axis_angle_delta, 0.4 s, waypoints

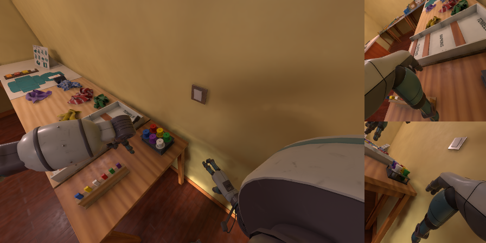R 279 -308 73, 57 -10 -82, 80 -14 58, 119, tips 21 -14 152, 30 130 154, 6 130 154. L 635 55 165, 0 1 -100, -71 -70 -1, 85, tips 21 14 152, 21 -129 153, 8 -54 93. Camera 134 -43 743, 61 -37 -70, -52 -85 0

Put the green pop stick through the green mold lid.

right position: 0.0 0.0 -0.1; rotation: -0.52 0.82 -0.22 0.1; thumb: 0.0 0.0 0.0; index: 0.0 0.0 0.0; middle: 0.0 0.0 0.0
left position: -4.2 6.3 -1.8; rotation: -0.04 0.05 -1.00 13.7; gripper: 8.6; thumb: 0.1 0.0 0.0; index: 0.0 0.0 0.0; middle: 0.0 0.0 0.0
